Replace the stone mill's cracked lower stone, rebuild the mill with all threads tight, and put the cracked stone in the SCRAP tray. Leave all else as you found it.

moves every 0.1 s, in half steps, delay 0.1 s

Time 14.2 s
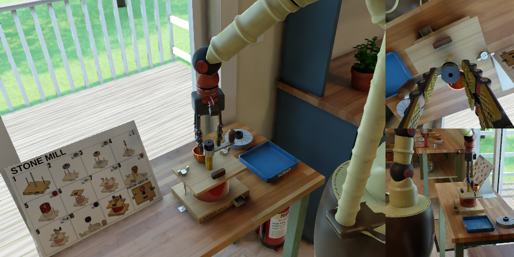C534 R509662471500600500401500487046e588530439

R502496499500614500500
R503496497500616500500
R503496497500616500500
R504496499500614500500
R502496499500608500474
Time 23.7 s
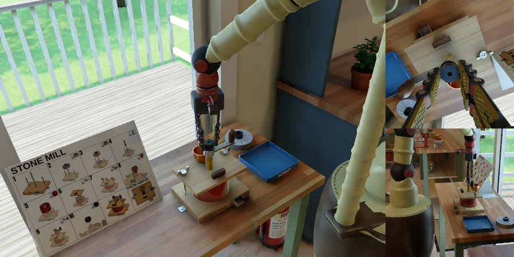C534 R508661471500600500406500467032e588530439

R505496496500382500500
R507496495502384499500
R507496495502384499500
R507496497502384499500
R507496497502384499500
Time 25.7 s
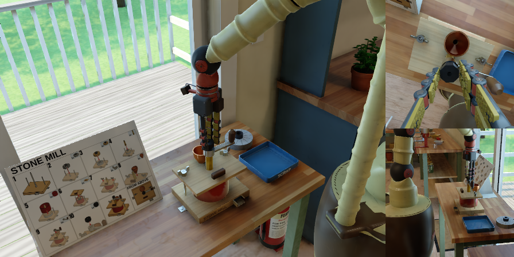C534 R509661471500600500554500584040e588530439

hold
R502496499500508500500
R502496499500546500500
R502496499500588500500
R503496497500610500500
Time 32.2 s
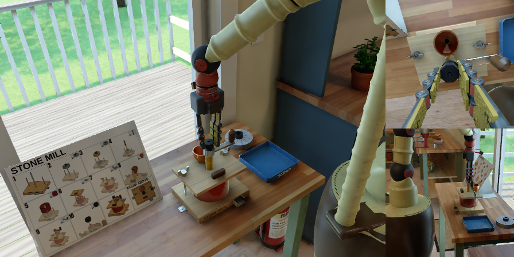C534 R509661471501600500583499555032e588530439

R504496499501432502500
R504496499501474502500
Re483494507
hold
hold
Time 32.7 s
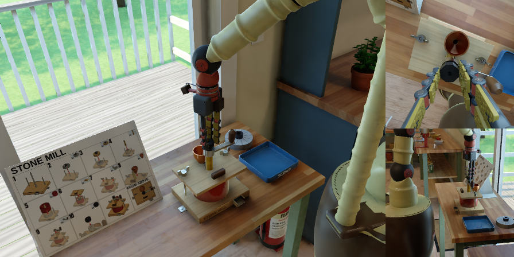C534 R509661471500600500554500584035e588530439

hold
hold
R502496499500508500500
R502496499500548500500
R504498499500592500500
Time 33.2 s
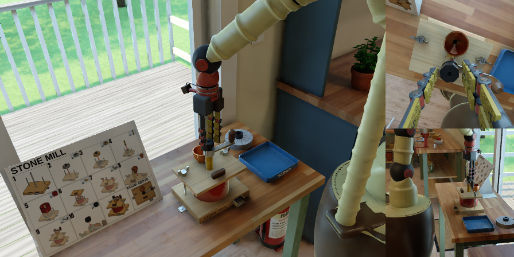C534 R509661471500600500559500581046e588529439

R503498497498614501500
R503496497498618501500
R502496499500620500500
R502496499500620500500
R504496499500618500500
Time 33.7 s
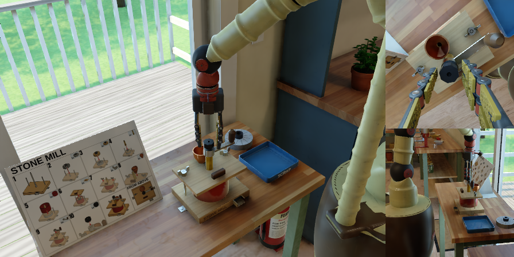C534 R509661471500600500599500489046e588530439

R504496499500618500500
R504496499500618500500
R502496499500620500500
R502496499500620500500
R501498497498618501500
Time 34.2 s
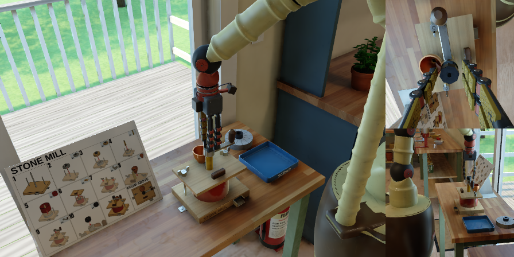C534 R509661471500600500536500407046e588530439

R503496497498618501500
R504496499500618500500
R504496499500618500500
R504496499500618500500
R502496499500620500500
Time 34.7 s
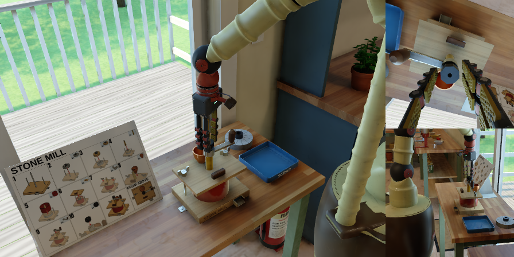C534 R509661471500600500443500418046e588530439

R502496499498612501474
R503498497499570503500
R504496499501526502500
hold
hold
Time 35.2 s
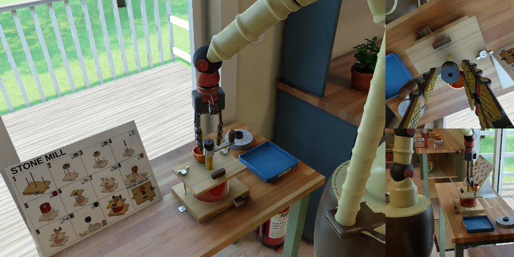C534 R509661471500600500402500479046e589529439

Re483500505
hold
hold
hold
hold
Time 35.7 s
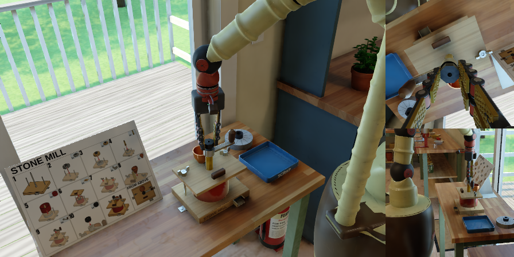C534 R509661471499600500402500479033e588529439

hold
hold
R504498499500454500500
R504498499502406499500
R504498499502386499500
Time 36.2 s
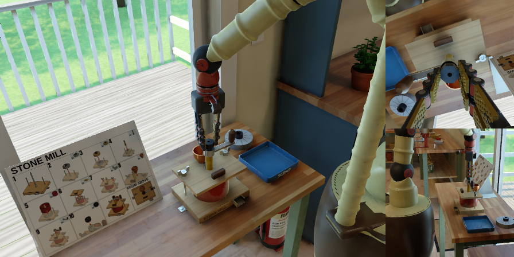C534 R509661471499600500409499458032e588529439

R504496499502386499500
R504496499502386499500
R504496499502386499500
R504496499502386499500
R504496499503386501500
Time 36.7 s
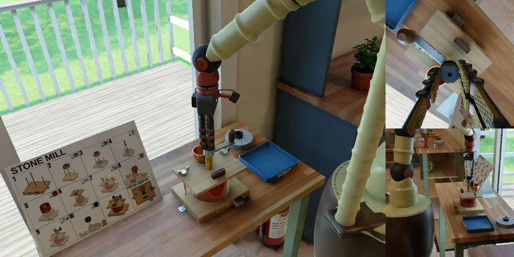C534 R509660471500600499491499400032e588529439

R504496499503386501500
R504496499503386501500
R504496499503386501500
R505496496503386503500
R505496496503386503500
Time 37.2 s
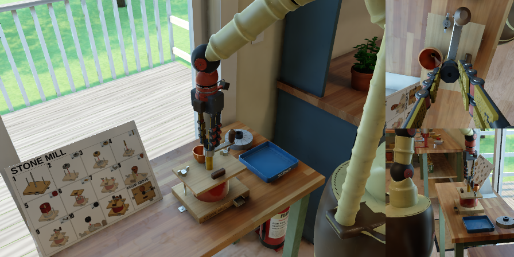C534 R509660471501600499582499442032e588529439

R505496496503386503500
R505496496501386504500
R505496496501386504500
R506496498501386502500
R506496498501394502500
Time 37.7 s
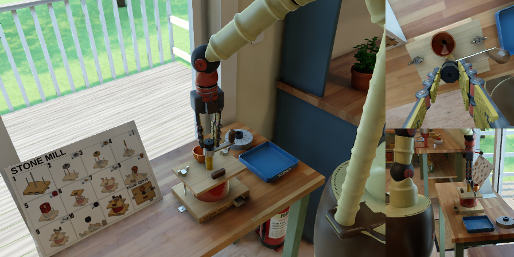C534 R509660471501600500595499532032e588529439

R504494499500434500500
R505492496500476500500
R506490498
R506490498
R504490499
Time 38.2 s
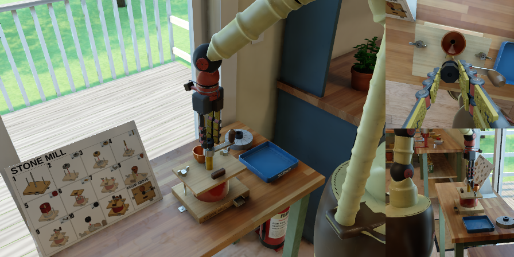C534 R509660471499600501567500574032e589529439

hold
hold
hold
R504482499
R504466500
R504454511500514500500
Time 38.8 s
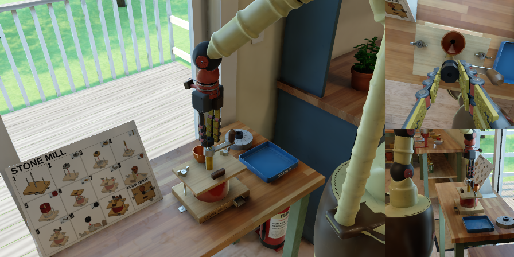C534 R509657471500600500567500574032e590528438

R503456525500528500500
R501478540499542498500
R502502553499554498500
R502522566500566500500
R503532574501574502500
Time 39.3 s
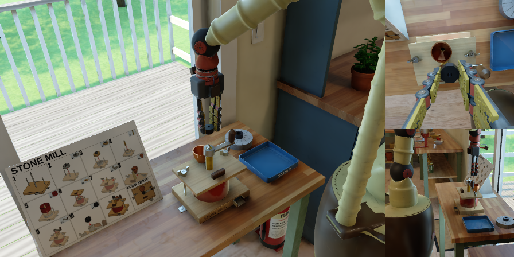C534 R509652479501600500586500552032e590528441

R505550584501586502500
R507564594503596501500
R506576598502598499500
R506578597503598501500
R505580595503596501500
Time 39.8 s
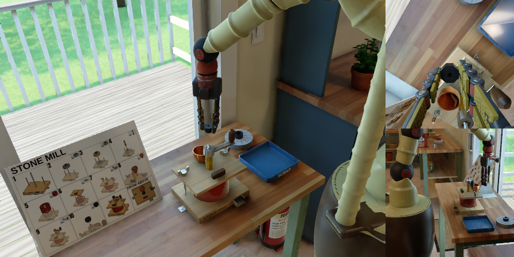C534 R509667502501600499597499475032e582537455

R504578593503596501500
R506580592503596501500
R506580592503594501500
R506578586503588501500
R504574576503578501500
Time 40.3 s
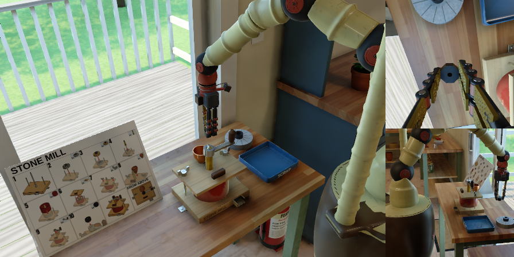C534 R510689527501600499542499409032e573554474

R503566557503558501500
R502556538503540501500
R501538519503522501500
R502524506503508501500
R502508499
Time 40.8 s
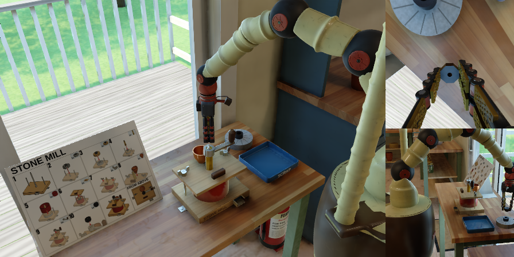C534 R510707541500600499494499400032e569569485

hold
R502496499
hold
R502498499
R501508497
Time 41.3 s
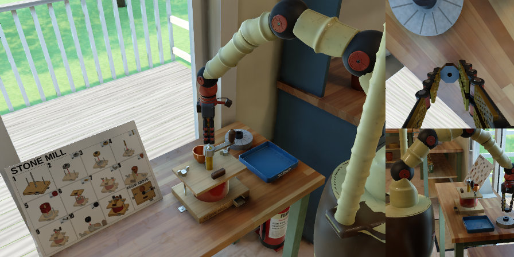C534 R511708542500600500494500400032e568570485

R501520497
R503524497
R504520499
R502512499
R502508499500500500518
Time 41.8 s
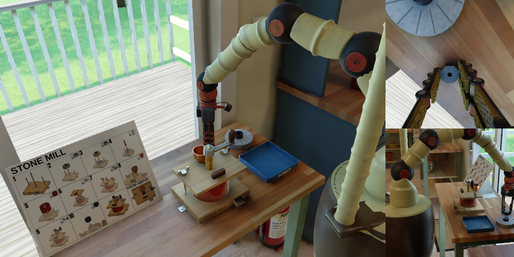C534 R510714542500600500494500400032e567573486

R502504499
hold
hold
hold
hold
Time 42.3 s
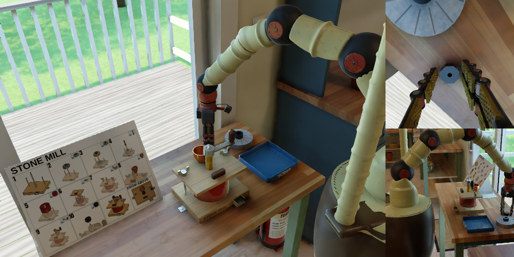C534 R510715542501600500494500400049e566575487

hold
hold
R503476497
R502454495501502502486
R503428486501514502500
R507414469498530501500
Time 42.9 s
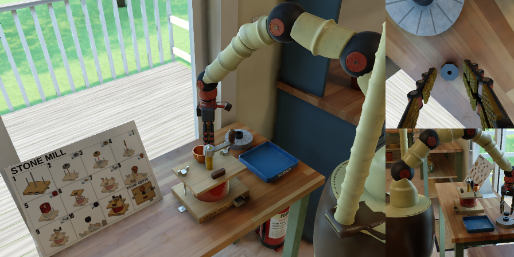C534 R510712542500600500494500400050e568571486

R506402450498552501500
R510400434497572499500
R510400423497584499500
R511402418496588500500
R512404416496590500500
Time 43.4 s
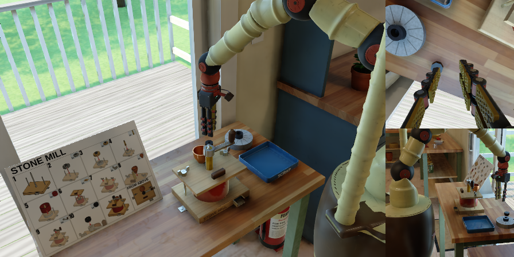C534 R512687528499600500445500416036e575552473

R512404416496590500500
R510404416496590500500
R511404418494590500500
R512410420494586500500
R511418425496582500500
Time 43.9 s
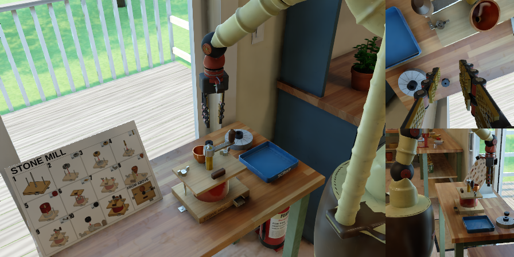C534 R514662506498600500401498483036e587534455

R510438432496574500500
R508460439496568500500
R507484437493570498500
R508502432493574498500
R509522434496570500500
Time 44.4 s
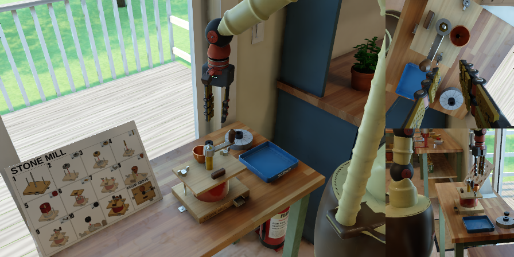C534 R516649489497600499413498549036e596526443

R510540442496558500500
R508552465496536501500
R505558485498518501500
R503552497
R503542497
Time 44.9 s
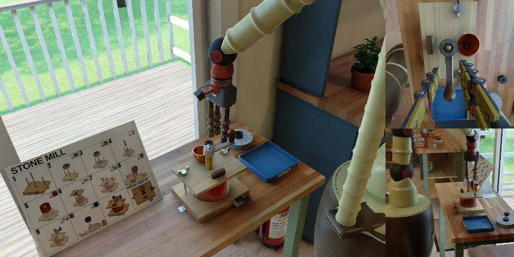C534 R518661477496600498442500582036e595527441

R503530497
R503520497
R504510499
hold
hold
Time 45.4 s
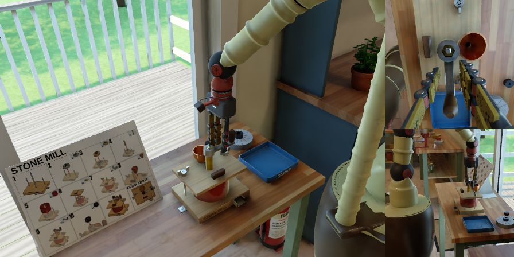C534 R518669477496600497443500582036e591530443

hold
hold
R503496497500500500472
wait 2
R502496499
hold
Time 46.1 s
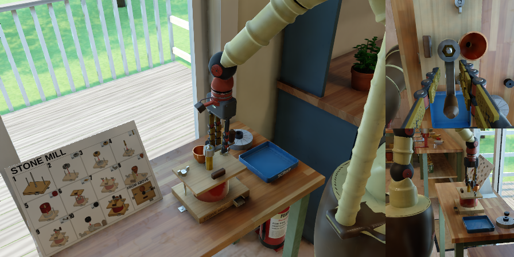C534 R518669477496600497443500582036e591530443

hold
Re489494504
hold
hold
hold
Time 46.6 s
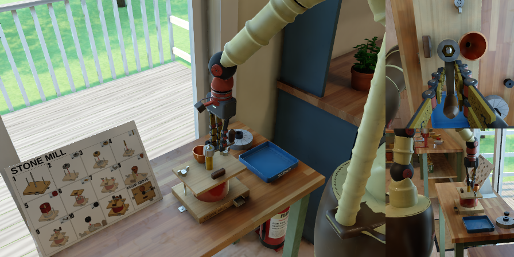C534 R518669477496600497443500582018e590530443

hold
R501492497503500497500
R501488497506500493500
R501478497504500494500
R501466497
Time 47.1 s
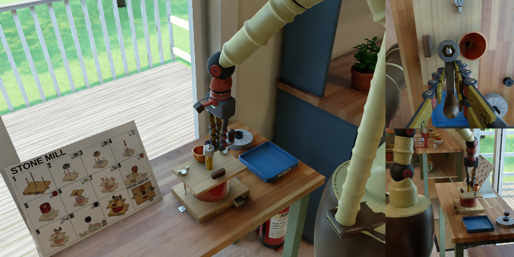C534 R518669477498600499443500582017e590530442

R504456499
R504450499
R504448499
R502448499
R502450506500494500500
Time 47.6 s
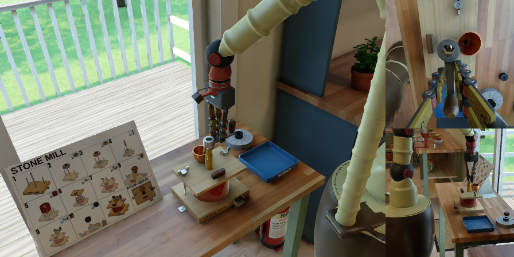C534 R518658477500600500443500582017e594526440

R504454516500488500500
R509476533500476500500
R513504551502464499500
R514532570502452499500
R514550580502444499500
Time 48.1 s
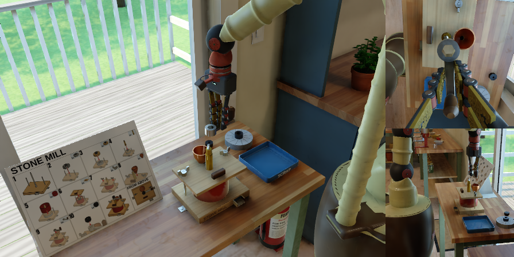C534 R519652483500600500430500571017e597525441

R520562589502436499500
R522568594503432501500
R522574594503432501500
R520582589503436501500
R517596571503448501500
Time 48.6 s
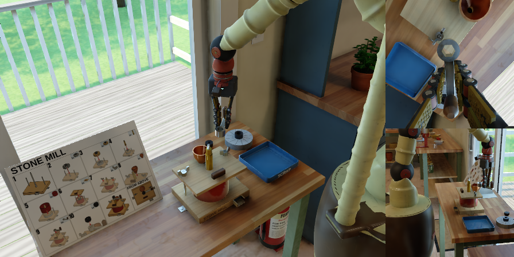C534 R522667505500600499404500527017e588534457

R512606551504462500500
R508608525504478500500
R505604507
R503588497
R502568495
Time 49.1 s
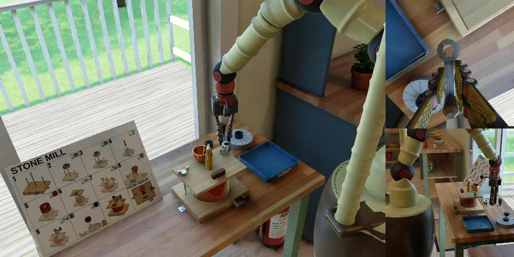C534 R525694520501600499400501491017e578550472

R501544497
R503528497
R502510499
hold
hold
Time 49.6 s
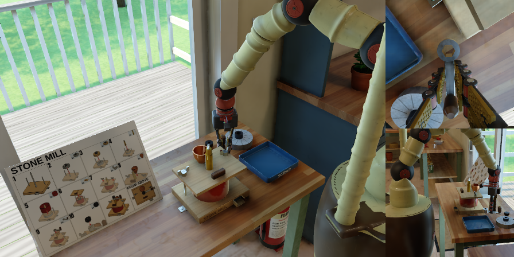C534 R525709519500600500400500491017e574558475

hold
R501508497498500501500
R502520499496500500500
R502526499
R500518500498500501500
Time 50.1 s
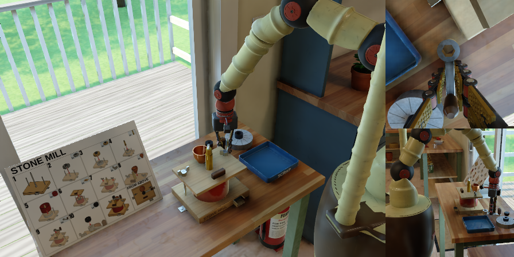C534 R525712519500600498400500491017e573560477

R503512497
R504508499500500500519
hold
hold
hold
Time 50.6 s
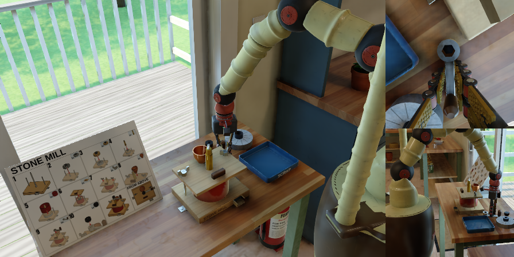C534 R525716519501600497400500491017e572563478

hold
hold
hold
hold
hold
hold
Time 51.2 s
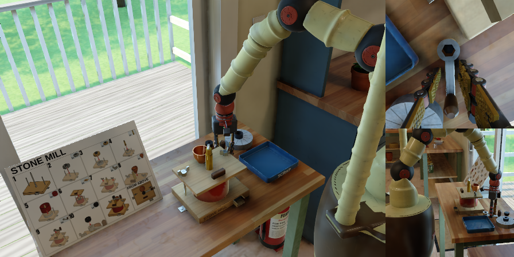C534 R525716520500600498400500491036e572563478

R501490497
R501480497
R501466497
R503450497
R502426488500510500500
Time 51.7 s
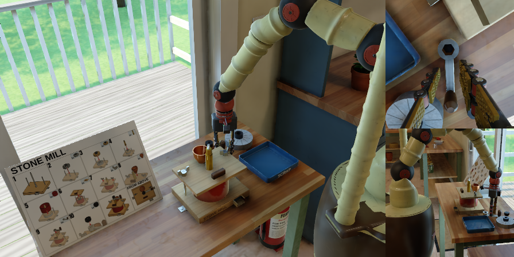C534 R525713519501600497400500491036e573561477

R502408478500520500500
R500396461500536500500
R499392449500548500500
R497392439499556498500
R498398434499562498500
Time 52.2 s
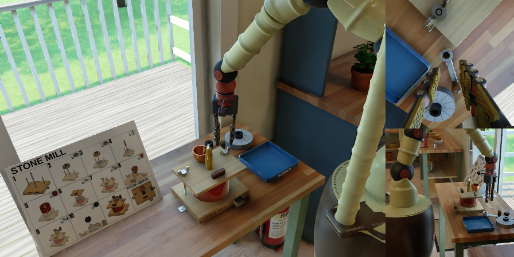C534 R524687511499600499402500520036e581545466

R498418430499568498500
R497438428499570498500
R498466430499566498500
R498490441500556500500
R500520457500540500500
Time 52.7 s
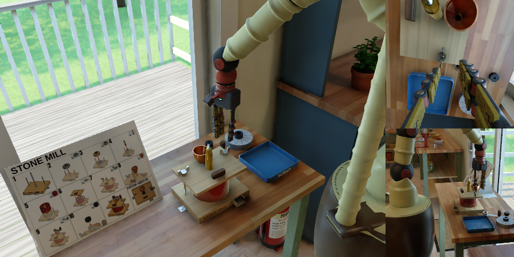C534 R523671494500600500427500568036e589532451

R499538477500524500500
R502546488
R503540497498502501500
R504530499
R504520499
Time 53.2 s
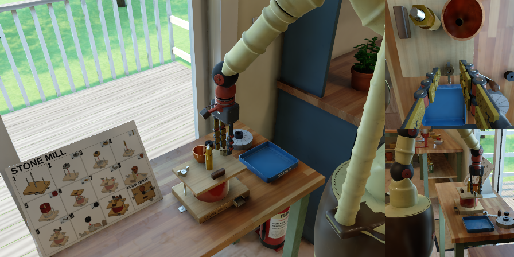C534 R523682489500600500442500582036e585536451

R503508497
hold
hold
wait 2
R503498497500502500473
hold
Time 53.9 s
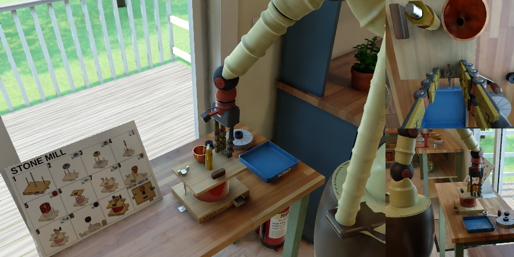C534 R523684488500600500442500582036e584537451

R503496497
hold
hold
hold
hold
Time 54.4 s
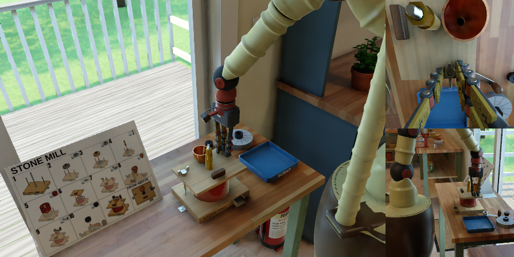C534 R523684488500600500443500582019e584537451

hold
hold
hold
R502496499500492500500
R502496499500454500500
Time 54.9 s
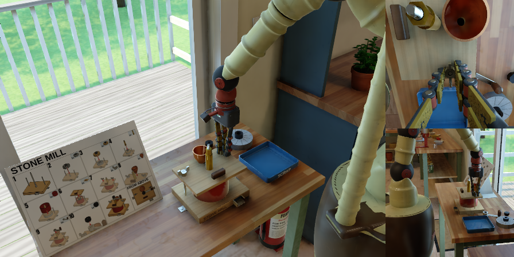C534 R523684488500600500443500582017e584537451

R502496499503412501500
R502496499503392501500
R502496499502388499500
R502496499500388500500
R501496497500388500500
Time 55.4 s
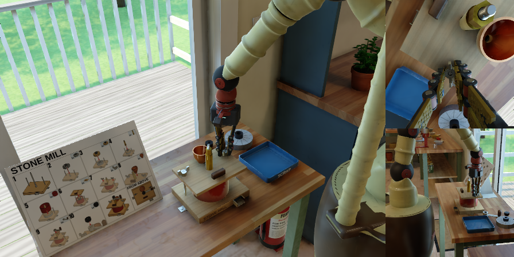C534 R523684488500600500405500533017e584537451

R501496497500388500500
R501496497501388502500
R501496497503388501500
R501496497502388499500
R501496497500388500500
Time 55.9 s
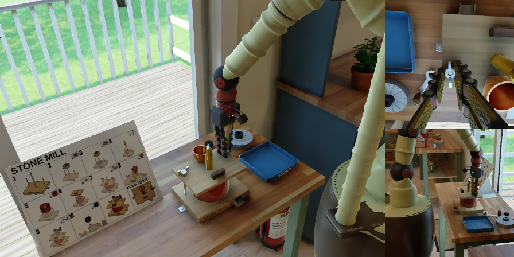C534 R523684488500600500430500428017e584537451

R501496497500388500500
R501496497500388500500
R500496496500388500500
R500496496502388499500
R502496495502388499500
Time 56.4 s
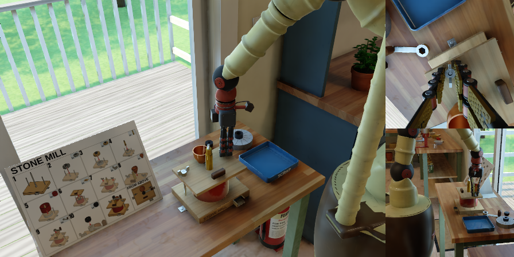C534 R523684488500600500525500403017e584537451

R503496497501388502500
R503496497501388502500
R503496497500388500500
R503496497500388500500
R503496497500388500500
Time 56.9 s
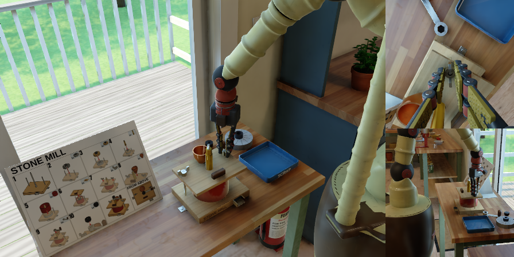C534 R523684488500600500592500462017e584537451

R503496497502388499500
R503496497502388499500
R503496497500396500537
R504496499500434500500
hold
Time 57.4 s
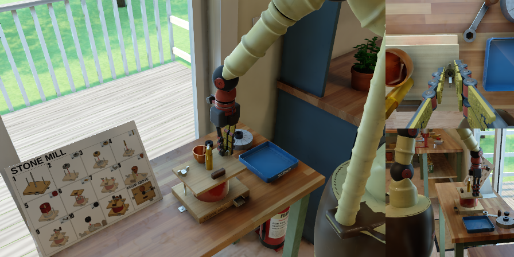C534 R523684488500600500575500566017e584537451

R504496499500496500500
hold
hold
hold
hold
